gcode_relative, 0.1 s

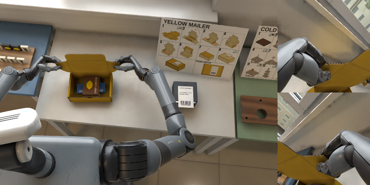R 582 -127 158, -3 98 -22, 100 3 -2, 5, tips 17 35 124, 24 55 125, 6 57 125, -14 58 121. L 573 153 159, 3 -97 -24, -100 -4 3, 5, tips 17 -33 124, 24 -54 125, 6 -56 125, -14 -58 121. Base. Camera -21 -242 1298, 37 0 -93, 2 -100 1

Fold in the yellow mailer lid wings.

T1 G91 G1 X0.0 Y0.0 Z0.0 A0.0 B0.0 C0.0 S0.0
T1 M100 (thumb) 0.0 1.5 0.0
T1 M100 (middle) 0.0 -1.1 0.0
T1 M100 (ring) 0.1 -2.0 0.0
T2 G91 G1 X0.0 Y0.0 Z0.0 A0.0 B0.0 C0.0 S0.2
T2 M100 (thumb) 0.0 -1.6 0.0
T2 M100 (index) 0.6 -1.0 0.0
T2 M100 (ring) 0.1 1.5 0.0
